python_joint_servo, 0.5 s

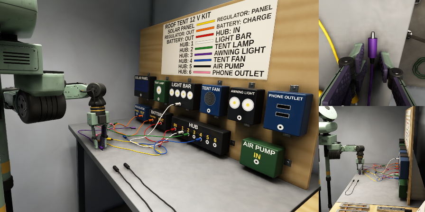R joints -107 86 83 147 -99 -92 43, 453 125 20, 1 -12 -99, -99 -13 1, 22. Torso joints 618. Base. Camera 172 -711 350, 58 80 -16, 81 -58 5
arm.servo_j([-1.875, 1.506, 1.446, 2.561, -1.726, -1.609, 0.748])
arm.gripper.move(0.022)
torso.move(0.618)
base.move(0.000, 0.000, 0.000)

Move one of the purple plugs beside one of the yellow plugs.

arm.servo_j([-1.899, 1.552, 1.364, 2.521, -1.802, -1.600, 0.589])
arm.gripper.move(0.053)
